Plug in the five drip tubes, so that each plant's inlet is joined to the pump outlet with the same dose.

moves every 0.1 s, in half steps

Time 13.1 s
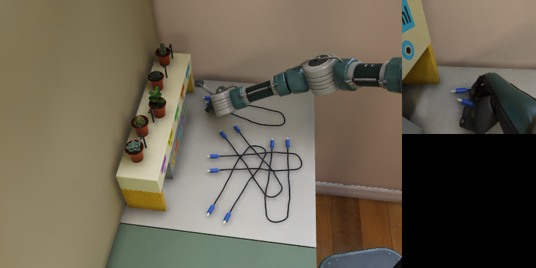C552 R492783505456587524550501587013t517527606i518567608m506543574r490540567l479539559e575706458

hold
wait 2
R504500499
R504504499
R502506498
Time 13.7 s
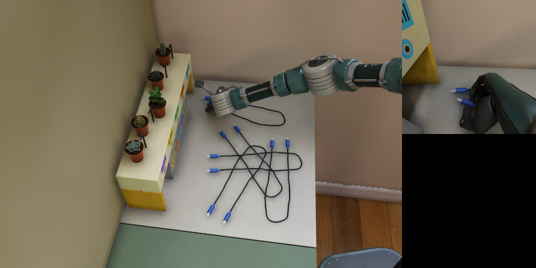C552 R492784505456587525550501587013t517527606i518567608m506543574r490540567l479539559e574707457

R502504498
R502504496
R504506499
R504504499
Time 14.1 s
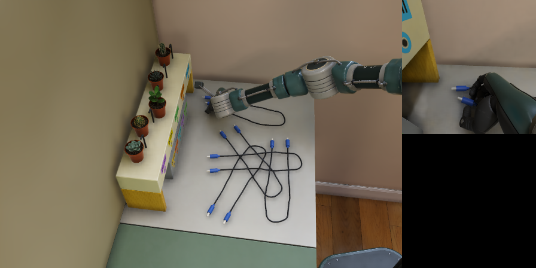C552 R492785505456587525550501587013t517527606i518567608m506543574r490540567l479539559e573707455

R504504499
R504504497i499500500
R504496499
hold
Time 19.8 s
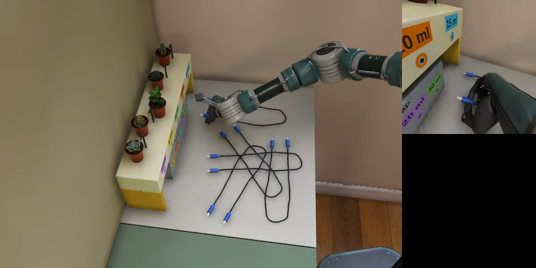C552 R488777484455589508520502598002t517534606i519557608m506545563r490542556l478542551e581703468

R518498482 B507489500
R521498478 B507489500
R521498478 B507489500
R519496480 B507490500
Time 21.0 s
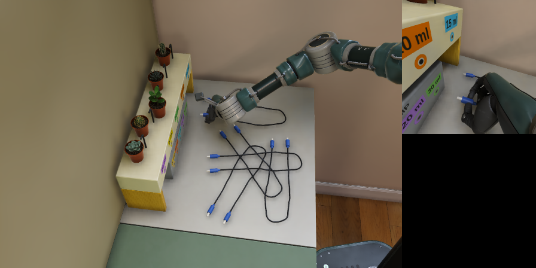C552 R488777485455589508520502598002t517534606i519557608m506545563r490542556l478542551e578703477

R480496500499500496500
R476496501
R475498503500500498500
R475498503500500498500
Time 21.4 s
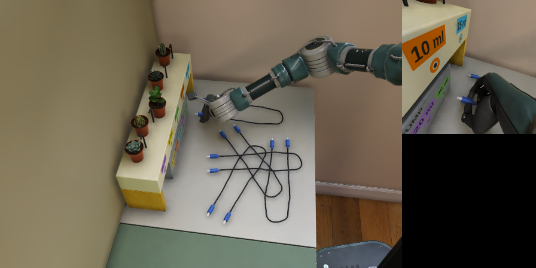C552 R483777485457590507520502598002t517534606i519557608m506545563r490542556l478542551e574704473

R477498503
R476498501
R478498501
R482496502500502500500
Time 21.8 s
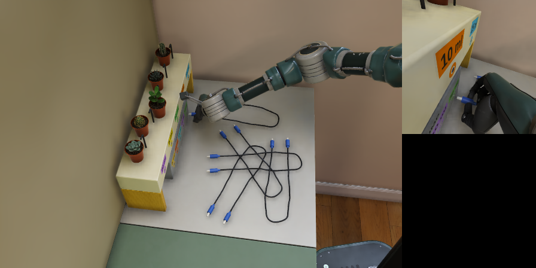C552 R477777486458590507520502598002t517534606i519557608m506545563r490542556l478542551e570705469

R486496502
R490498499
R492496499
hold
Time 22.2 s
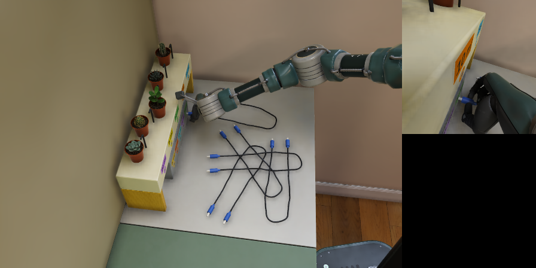C552 R475777487458591507521502598002t517534606i519557608m506545563r490542556l478542551e568706467

hold
hold
hold
R495498495t503514493i503486492
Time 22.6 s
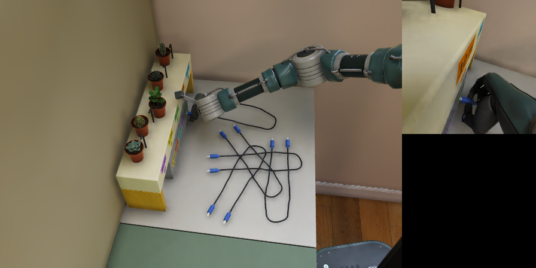C552 R474777487458591507521502598002t517534606i519557608m506545563r490542556l478542551e567706466

R489500495500502500500t503517491i504483490
R485498494500504502500t503517490i504483489
R483496494500504502500
R481496492500504502500
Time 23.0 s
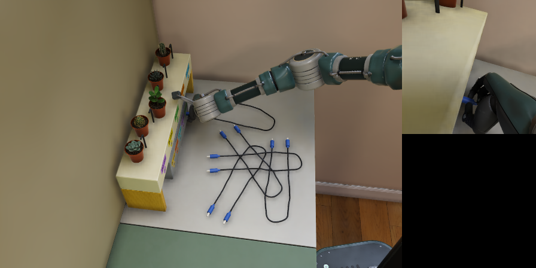C552 R472777487459591509525502597001t516535605i518557608m506545563r490542556l478542551e565706463

R481494492
R477492491500502502500
R475492491500502502500
R477492489500502502500
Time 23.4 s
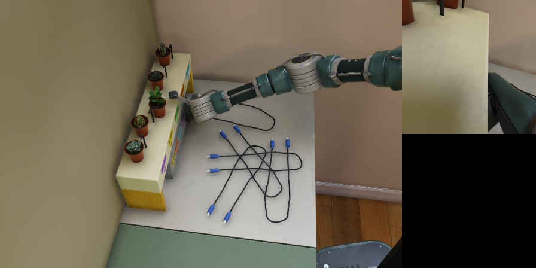C552 R470777487459590510527502596001t514536605i518558609m506545563r490542556l478542551e562706460

hold
hold
R491494493t504512494i503485492
R495496495t501504498i501494497
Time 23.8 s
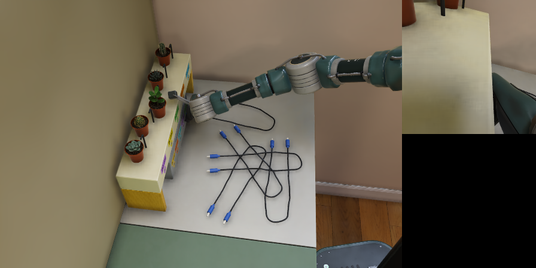C552 R470777487458590510528502596001t514536605i518558609m506545563r490542556l478542551e562706459

R497496496500500500500t500499500i500501500
R499498496t500498500
R500500496t500497501i500501500
R502498496t500497500i500501500
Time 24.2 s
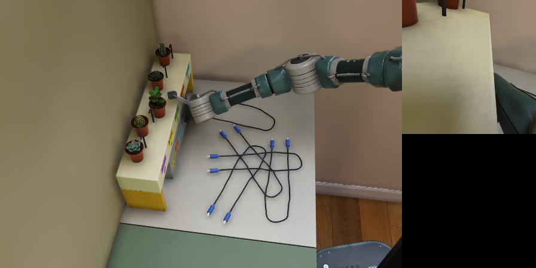C552 R470777487458590510528502596004t514534605i518561609m506545563r490542556l478542551e562706460

R513494496t501495501i500505500m500499502r500499501l500499501
R525488493t502497500m500499505r500497503l500500503
R543484481t502498501i499503499m500500506r500498506l500498505
R553480464500496500500t502499501i500500499m500500506l500499503e537492545
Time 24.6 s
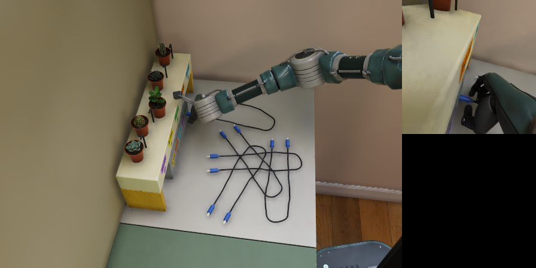C552 R476775484458590510527502596009t516530606i517566608m506545568r490540561l478540555e566706465

R552486436502490502500m500500505r500500503l501498504e536494539
R547494411501486504500t501496501i500502500m500499505r500500502e527502524
R543500394501484504500r500500502l501499503
R539502392501482504500t500498500r500500502
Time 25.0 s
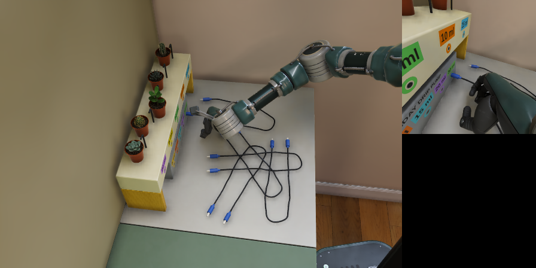C552 R485774465455589507517501599013t517527607i517567608m506544574r490540564l479539558e573706471

R540504390501482504500r500500502
R539504392501482504500r500500502l500500501e503518488
R539504394501482504500e500518484
R537504398500484504500e498522480
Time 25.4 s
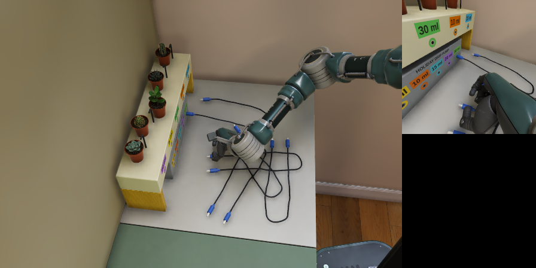C552 R493775442451587501504501600013t517527606i517567608m506544574r490540566l479539560e575710469

R531508411500486504500e497524475
R525510430501490504500e497520477
R516514456500494502500
R509518477500496500500
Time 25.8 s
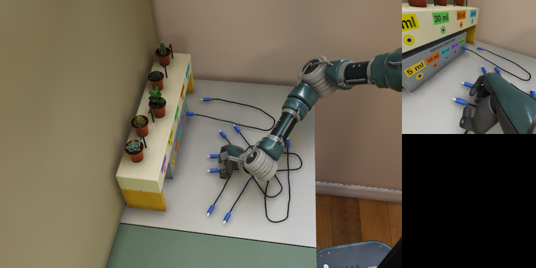C552 R497777429450586498497500600013t517527606i517567608m506544574r490540566l479539560e574715464

R505512493
hold
hold
R487508506500498500500
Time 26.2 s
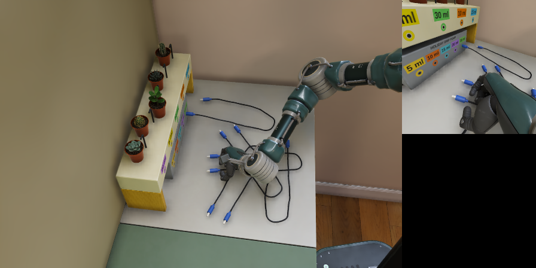C552 R497779429450586498496500600013t517527606i517567608m506544574r490540566l479539560e574716463

R476520515500494500500
R478524515
R489524509t500503500i500497500
R496518501500498500500t500505500i500495500
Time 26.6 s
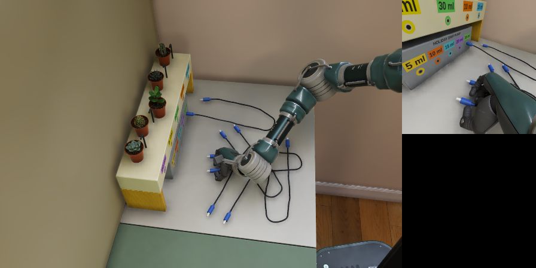C552 R493784431450587497494500600011t517529606i517566608m506544574r490540566l479539560e574716462

R500512500i501495500
R502506500i501495500
Ri501495500
Rt500501500i500495500
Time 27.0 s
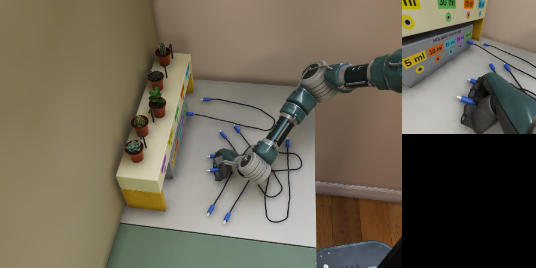C552 R493786431450587496493500600004t517532606i519560608m506544574r490540566l479539560e574717462

Rt500502500i500495500
Rt500501500i500499500
Rt501503498i501496497m500500499r500500499l500500499
Rt501507496i502492495m500500497r500500497l501500497
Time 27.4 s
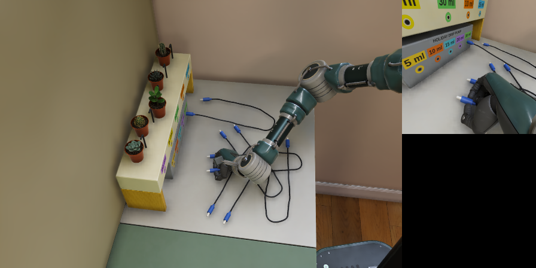C552 R493786432450587496493500600002t518533606i519558608m506544573r490540565l479539559e574717462

Rt501508496i502491495
Rt500505498i500494498m500500497r500500497l501501497
Rt500503499i500496498m500500497r500500497l501500497
Rm500500497r500500497
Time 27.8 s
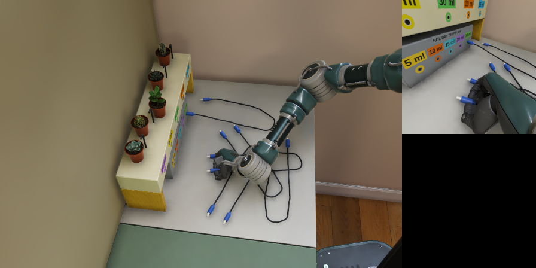C552 R493786431450587496493500600001t518534606i518557608m507544569r490540561l479539555e574717462

R502490498i501495498m500500497r500500497l500500498
R502478498m500500497r500501497l500501498
R498460500500502502500
R490448501500506500500m500500497l500501499
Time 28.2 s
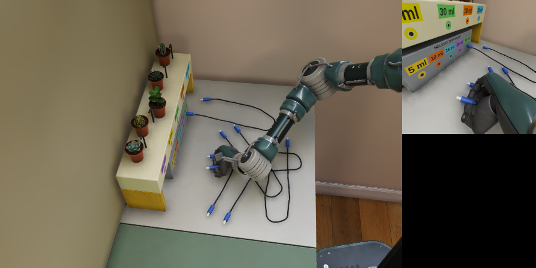C552 R492781432450586497494500600001t517534606i518557608m507544566r491540558l479540553e574716463

R462460497499518496500e463490475
R434480494499532494500m500501498r499501499l500501499e441500436
R428494493499534494500t501504498e441504422
R438502494499528496500r500501499l500501499e450500427
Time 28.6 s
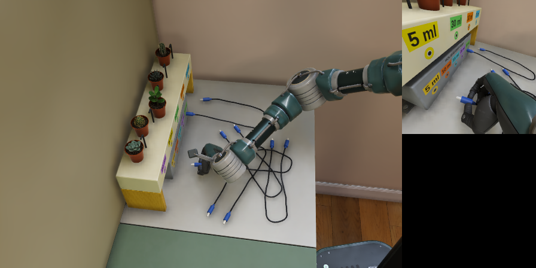C552 R479776431454589506515502599002t518534606i518557608m507545564r490541557l479541552e564715453

R456504501498516498500t500505498i501494497r500501499
R471504503t500506497i501493496m500500499
R488502503t500505498r500501499l500500499
Rt501503498i501495497
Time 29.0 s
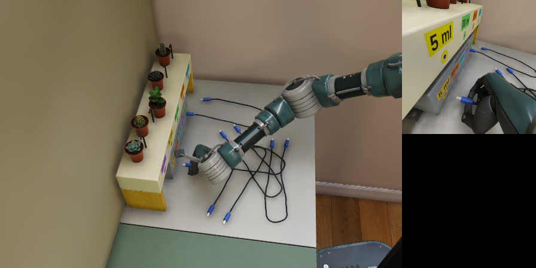C552 R474777432455589507520502598002t517534606i518557608m507545563r490542556l478542551e559715445

hold
Rm500500501
R500500498l500500501
R492498499500502500500
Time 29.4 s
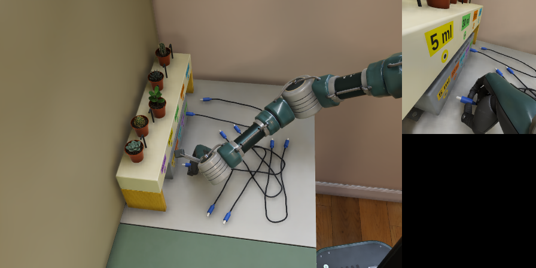C552 R473778432455589507520502598002t518534606i518557608m507545564r490542556l478542551e559715445

R482496500500504498500
R476496501500504498500
R476496501
R481496504
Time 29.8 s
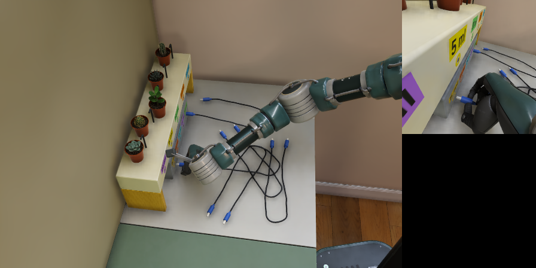C552 R468777432456589508522502598002t518534606i518557608m507545564r490542556l478542552e556713440

R486496502
R490498501
R492498499
Rt500504499i501494497l501500500
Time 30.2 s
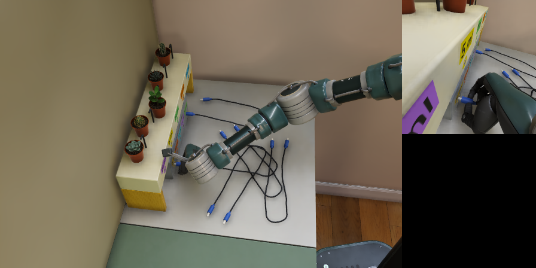C552 R466777433456589508522502598002t517534606i518557608m507545564r490542556l478542552e554713438

Rt501505498i501493496m500500499
R500498500t501506498i501492496
Rt502507497i502491495l500500499
Rt502510496i502489494
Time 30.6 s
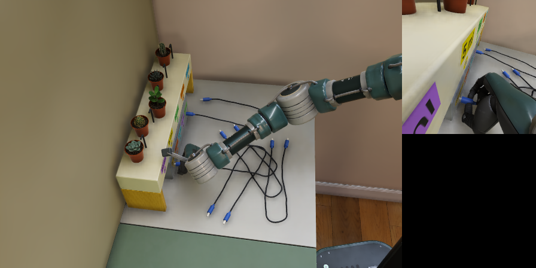C552 R466777433456589508522502598001t517534606i518557608m507545563r490542556l478542551e554712438

R496498500500502500500t503515492i504484490m500500501
R490498499500504500500t503516491i504484489
R486496498500506502500t503517490i504483489m500501500
R484494500500506502500
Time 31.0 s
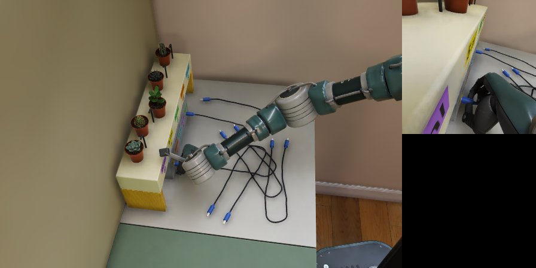C552 R464777433456589509525502597001t516535606i518557608m507545563r490542556l478542551e553712435

R482494500500504502500t504517491m500500499
R482494500500504502500
R478492499500504502500
R476492499500504502500
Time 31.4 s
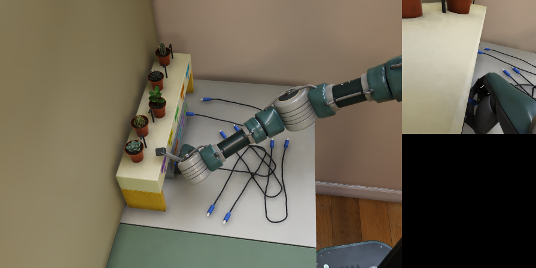C552 R462777433456589511528502596001t514535606i518557608m507545562r490542556l478542551e551711431

R482492500
hold
R492492497500500502500
hold
Rt504513493i503486492
R494494497t501504498i501495498
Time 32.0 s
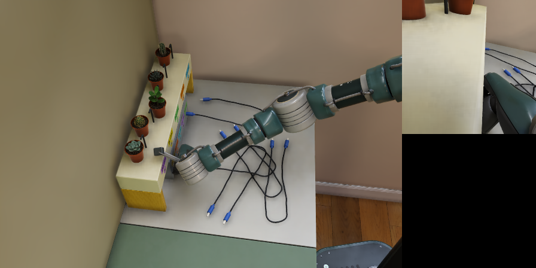C552 R461777433456589511529502596001t514535606i518557608m507545562r490542556l478542551e550710429

R496494498t500499500i500501500
R498496498t500498500
R500498500500500500500t500497501i500501500
R502498500t500497501i500502500
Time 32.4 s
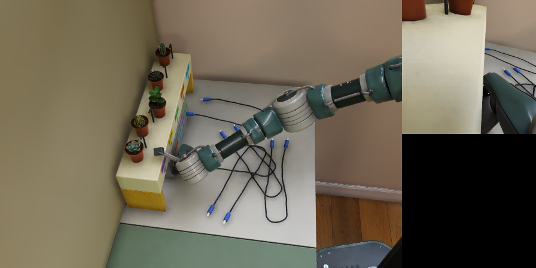C552 R461777433456589511529503596003t514533606i518559608m507545562r490542556l478542551e550710430

R504498499t501495501i499506500m500499502r500499501l500499501
R515494496t502497500i499507500m500499506r500497503
R531488496500498500500t503499500m500498507r500498506l501498505
R550482500500492500500i500501500m500499507l501499504
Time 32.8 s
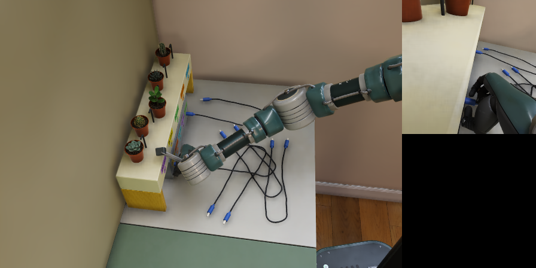C552 R463777433456589511528503596010t515529606i517565608m507544566r490540558l478541552e552712434

R564480508500484500500t502501500i500499500m500500506r500500503e540508586
R570490525502468500500t501500500r500500502l501499503e557500610
R572500537502450500500t501497500i500502500r500500502e571490626
R571504543502442500500t500497500r500500502l500499503
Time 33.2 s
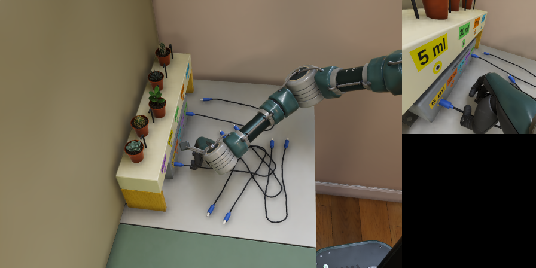C552 R475774436454589504511502599009t517530606i517565608m507543573r490540563l479539557e565712457

R567504543502442500500r500500502
R558508535500448500500r500500502
R547510526500458500500l500501501
R530514516500474500500m500500501
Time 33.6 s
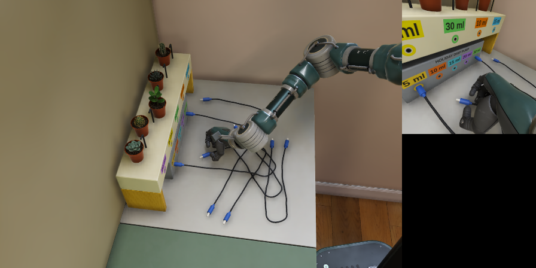C552 R490776445456589485468500595013t517527606i517567608m507543574r490540566l479539559e580705477

R517520508500488500500
R508514503
hold
hold
hold
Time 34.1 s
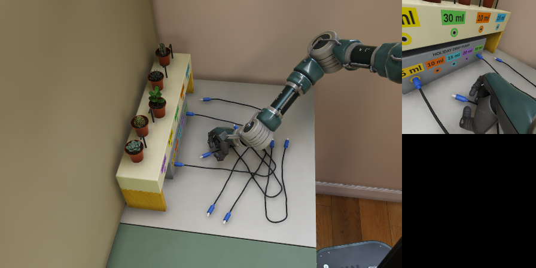C552 R492779446457589483463500593013t517527606i517567608m507543574r490540566l479539559e582704479

R486508502500498500500
R471520507502496500500
R473524505502496500500
R486522502500496500500t500503500i500497500e489506489
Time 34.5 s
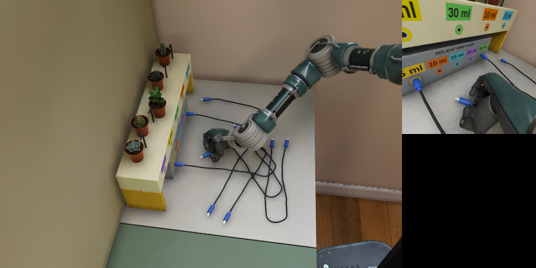C552 R488782447457589483461499592013t517527606i517567608m507543575r490540566l479539559e580706476

R496516501t500505500i500494500e493502493
R500512500
Ri501494500
R502502498i501494500
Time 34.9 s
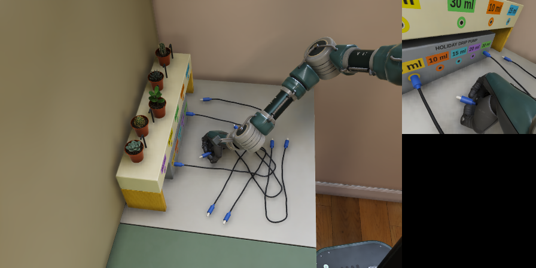C552 R486785448458589482460500592005t517532606i518561608m507543575r490540566l479539559e579707475

Rt501501500i501494500
Rt500502500i500497499
Rt500501499i500497498m500500499
Rt501505497i501494496m500500497r500500497l500500498
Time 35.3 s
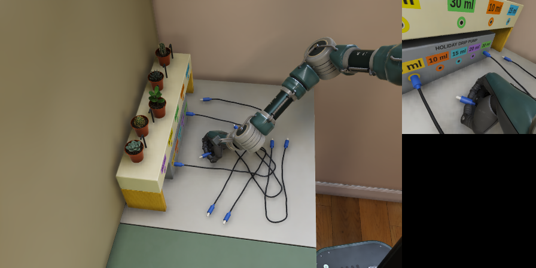C552 R486785448458589482460500592003t517532607i518557608m507543574r490540566l479539559e579707475

Rl501500497
Rt500502498i500497498m500500497r500500497
Rt500501499i501497498m500500497r500500497l501501498
Rm500500497r500500497l500500498
